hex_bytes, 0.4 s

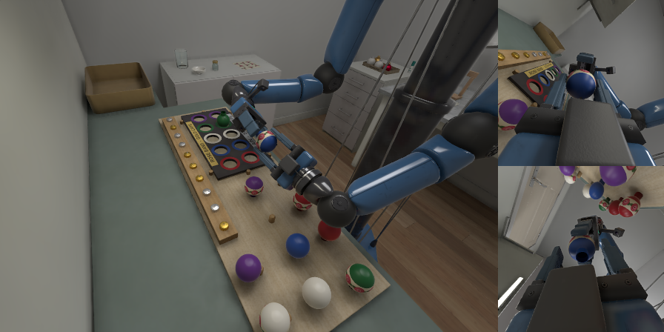R 57 327 480, 38 10 -92, 62 71 34, 75. L 68 329 462, -61 -15 78, 62 -71 34, 53. Base. Camera 511, 4 66 75, 100 -7 0

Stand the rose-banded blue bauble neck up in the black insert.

7EF80785C8008008003357FE7F98447ED8297FB7F9800800800
